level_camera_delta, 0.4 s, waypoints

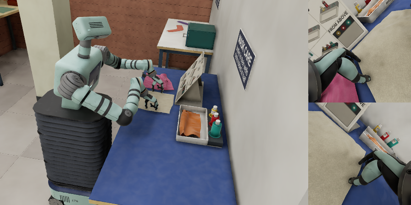R 45 891 1345, 1 100 9, 97 1 -22, 32, tips 13 8 105, 13 71 105, 6 36 62. L 87 891 1570, -4 100 -9, -97 -1 22, 33, tips 13 -8 104, 13 -71 105, 6 -36 62. Base. Camera 911, 4 53 85, 100 -7 0

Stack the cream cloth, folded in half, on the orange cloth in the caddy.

R500513500500500500501t500500500i500500500m500500499 L500513500500500500501t500500500i500500500m500500500 B500500500
